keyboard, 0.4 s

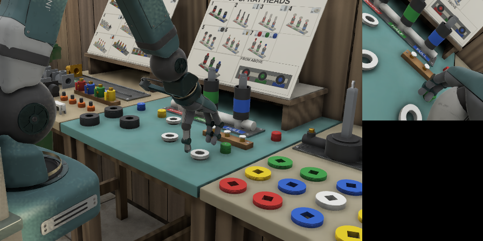R 48 376 966, 0 100 0, 72 0 69, 63, tips 15 8 124, 24 86 125, 6 86 125. Base. Camera 413, 0 32 95, 100 -1 0

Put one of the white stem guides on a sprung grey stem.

> a1 f2 s1
